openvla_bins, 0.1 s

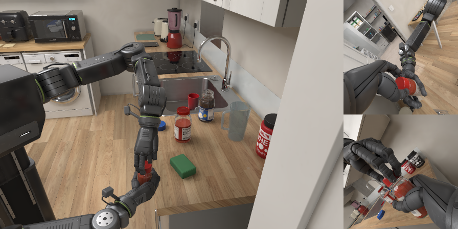R -89 182 761, -11 -51 86, 99 -6 9, 22, tips 16 27 104, 19 61 105, 3 63 104, -12 61 102, -26 67 94. L -84 149 712, 0 86 51, 14 -51 85, 30, tips 13 -22 104, 20 -62 106, 5 -66 105, -8 -36 47, -18 -35 43. Camera 680, 0 -86 -51

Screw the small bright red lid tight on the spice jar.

128 128 128 128 128 128 0 129 133 124 128 125 126 128 125 126 128 125 127 128 124 128 128 128 128 128 128 128 46 128 128 128 128 128 128 128 128 128 128 128 128 128 128 128
